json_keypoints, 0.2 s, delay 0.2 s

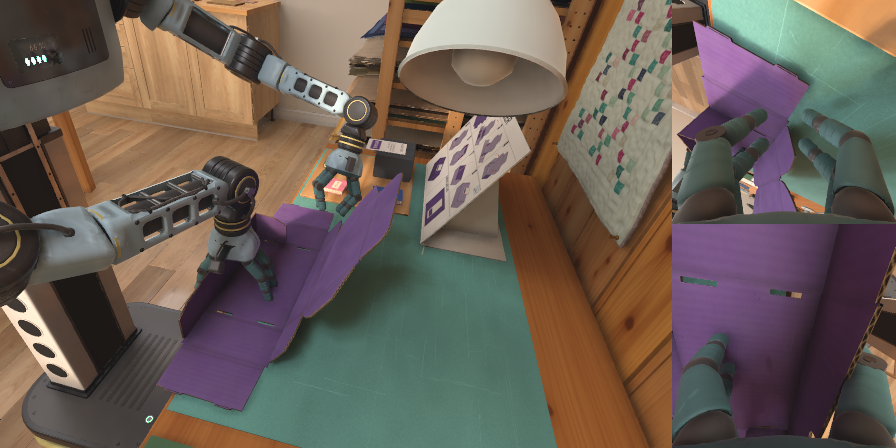R 379 -32 722, -4 0 -100, -99 -11 4, 112, tips 19 -66 131, 19 66 131, -19 67 132, -19 -66 131. L 499 232 755, -14 -45 -88, 89 32 -31, 34, tips 19 25 131, 19 -25 131, -19 -25 131, -19 25 131. Base. Camera 642 -495 1246, -14 79 -59, 97 22 7
{"right": {"points": [383.2, -31.4, 841.7, 444.0, -24.3, 719.3, 313.2, -39.2, 724.3], "thumb": [18.7, -66.1, 131.1], "index": [18.6, 65.6, 131.5], "middle": [-18.6, 66.5, 131.5], "ring": [-18.6, -65.7, 131.1]}, "left": {"points": [515.9, 285.9, 861.0, 523.0, 240.7, 746.8, 474.4, 223.1, 763.7], "thumb": [18.7, 25.4, 131.1], "index": [18.6, -25.1, 131.4], "middle": [-18.6, -24.9, 131.3], "ring": [-18.6, 24.9, 130.9]}, "base": [0.0, 0.0, 0.000]}

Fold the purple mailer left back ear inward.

{"right": {"points": [387.2, -31.1, 835.7, 444.1, -24.4, 711.4, 313.6, -39.9, 720.7], "thumb": [17.7, -65.1, 131.1], "index": [18.6, 64.5, 132.0], "middle": [-18.6, 66.4, 131.5], "ring": [-18.6, -66.7, 130.8]}, "left": {"points": [544.4, 261.3, 847.3, 547.7, 217.6, 732.5, 496.9, 210.4, 746.0], "thumb": [18.7, 25.1, 131.1], "index": [18.6, -24.6, 131.4], "middle": [-18.6, -25.7, 131.3], "ring": [-18.6, 25.6, 130.8]}, "base": [0.1, 0.0, 0.000]}
